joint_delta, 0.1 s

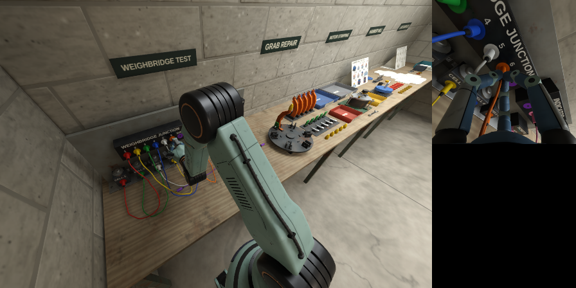R joints -9 37 126 10 -73 58, 619 63 1058, 100 0 -9, 4 -87 49, 4, tips 0 -10 146, 5 3 144, -11 7 147. Torso joints 310. Base. Camera 40 167 1567, 62 -38 -69, -52 -85 0

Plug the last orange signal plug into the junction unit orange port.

R500499501500499500525t500487500i514508503m491504499
